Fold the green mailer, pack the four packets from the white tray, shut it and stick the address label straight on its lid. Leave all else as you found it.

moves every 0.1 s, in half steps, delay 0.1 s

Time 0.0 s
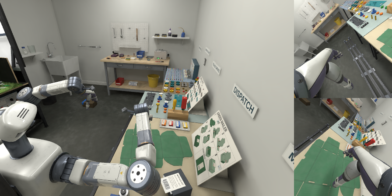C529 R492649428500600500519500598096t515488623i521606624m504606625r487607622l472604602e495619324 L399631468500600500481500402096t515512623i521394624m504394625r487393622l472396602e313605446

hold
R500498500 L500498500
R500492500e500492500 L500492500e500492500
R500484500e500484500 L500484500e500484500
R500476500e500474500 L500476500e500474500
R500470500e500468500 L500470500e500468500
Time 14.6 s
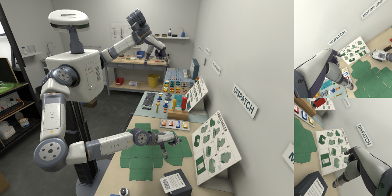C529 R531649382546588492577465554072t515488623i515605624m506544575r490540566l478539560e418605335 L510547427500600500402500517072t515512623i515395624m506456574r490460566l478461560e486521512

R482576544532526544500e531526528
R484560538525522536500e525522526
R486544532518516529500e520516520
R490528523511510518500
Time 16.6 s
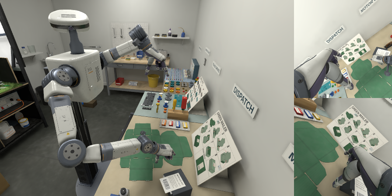C529 R526680392516598506593483532072t515488623i515605624m506544575r490540566l478539560e424616346 L512565434502600500403502523072t515512623i515395624m506456574r490460566l478461560e490531523

R498516499 L509608542498510496500e510562560
L510608540498510496500e506562555
L512608541500510497500e502560554
L510608543500508497500e498560556
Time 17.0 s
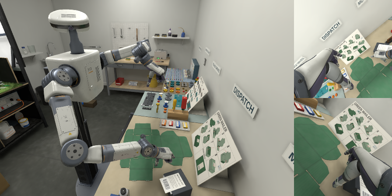C529 R526684392516599505593483532072t515488623i515605624m506544575r490540566l478539560e425617347 L514586442505600498404505529072t515512623i515395624m506456574r490460566l478461560e492543534

L510610543500508497500e495562554
L512606541498508496500e492564551
L512608541498510496500e487560550
L510606543498510496500
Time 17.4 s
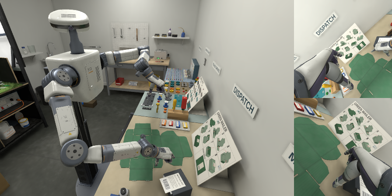C529 R526684392516599505593483532072t515488623i515605624m506544575r490540566l478539560e425617347 L516607451507600497406508534072t515512623i515395624m506456574r490460566l478461560e491555544

L510608543498508496500
L510606543498508496500
L510608543498508496500e477556538
L510608543498510496500e475550536
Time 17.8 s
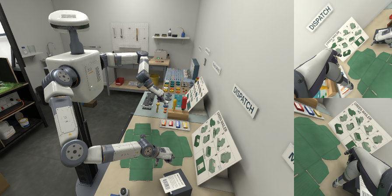C529 R526684392516599505593483532072t515488623i515605624m506544575r490540566l478539560e425617347 L518628459509599495409510540072t515512623i515395624m506456574r490460566l478461560e488568554

L512608541498510496500e476550529
L510610543498508496500e474554528
L512608541498508496500e475552524
L510606543498508496500e474550521
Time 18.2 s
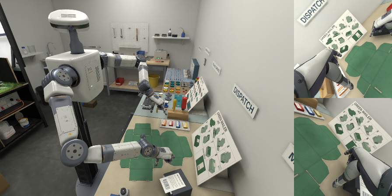C529 R526684392516599505593483532072t515488623i515605624m506544575r490540566l478539560e425617347 L520650467511599493412513545072t515512623i515395624m506456574r490460566l478461560e483578560

L510606543498510496500
L512604541498508496500
L511596538500508497500
L509582532500506497500
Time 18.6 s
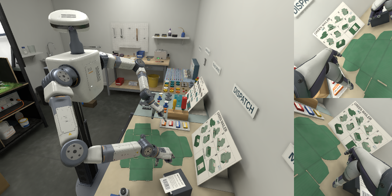C529 R526684392516599505593483532072t515488623i515605624m506544575r490540566l478539560e425617347 L523671475513599492415516551072t515512623i515395624m506456574r490460566l478461560e478588563

L506558522500504497500e487528500
L502538514
L502516507498502499500
hold
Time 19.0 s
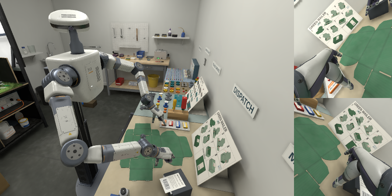C529 R526684392516599505593483532072t515488623i515605624m506544575r490540566l478539560e425617347 L524684480515599491417517553072t515512623i515395624m506456574r490460566l478461560e475594563

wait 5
L501500498
hold
hold
hold
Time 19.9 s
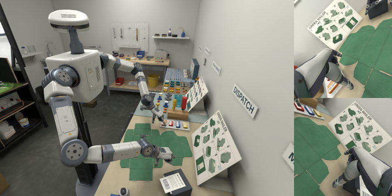C529 R526684392516599505593483532072t515488623i515605624m506544575r490540566l478539560e425617347 L524685481515598490417517554072t515512623i515395624m506456574r490460566l478461560e474595563

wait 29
R500502500
R500512503 L500510500
R500526503 L500526500
R499546504 L500546500
R498558503 L500558500
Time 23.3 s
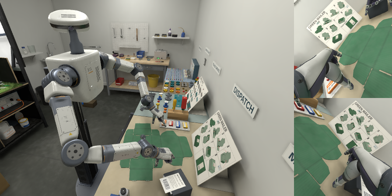C529 R526687392516599506593483532072t515488623i515605624m506544575r490540566l478539560e425618348 L524687481515598490417517554072t515512623i515395624m506456574r490460566l478461560e474596563

R499556504 L500556497
R500542503 L498542496
R496528505 L495528496e498516486
R490518507 L492516494
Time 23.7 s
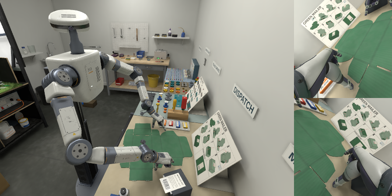C529 R526697393516599506593483532072t515488623i515605624m506544575r490540566l478539560e426621353 L524697480514599491417517554072t515512623i515395624m506456574r490460566l478461560e472604559

R476508512 L486508492
R462504517 L478504489
R449504514 L473504492
R443504512t502499500 L474504498t503500500
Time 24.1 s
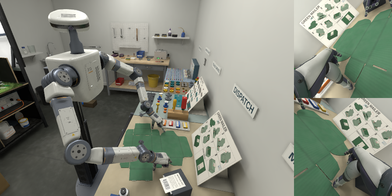C529 R522699395516599505593483532071t513488623i515605624m506544575r490540566l478539560e423623353 L522698479514599491417517554072t513512623i515395624m506456574r490460566l478461560e472605558

R440504510t503499500 L474504501t504500500
R439502511t504499500 L476504502t505501500
R438502509 L475504504
R438504509t504499500 L476504505t505501500
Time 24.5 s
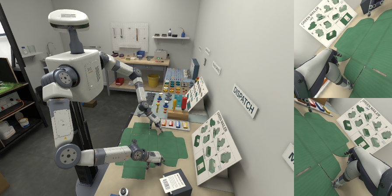C529 R511699397516599505593483532071t513488623i515605624m506544575r490540566l478539560e413626351 L518698478514599491418517554071t513511623i515395624m506456574r490460566l478461560e471605560

R440504510 L476504505t505501500
R443504510t504499500 L478504503
R454504508 L480504503
R466504505t504498500 L486504502
